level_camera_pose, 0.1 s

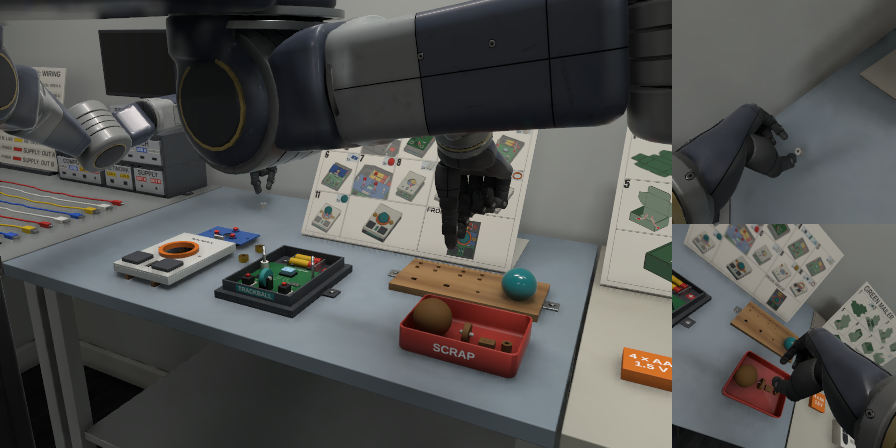R 152 228 645, 0 100 0, 48 0 88, 12, tips 15 28 124, 15 66 126, 6 44 74, -10 40 66, -21 39 59. L -169 326 1251, 0 100 0, -47 0 -88, 14, tips 15 -27 124, 15 -67 126, 7 -44 75, -10 -40 66, -22 -39 60. Base. Camera 382, 0 32 95, 100 0 0
R538557411500600500548500588012t500500500i500500500m500500500r500500500l500500500 L458582563500600500453500412014t500500500i500500500m500500500r500500500l500500500 B500500500

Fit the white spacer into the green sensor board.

Lm500500499
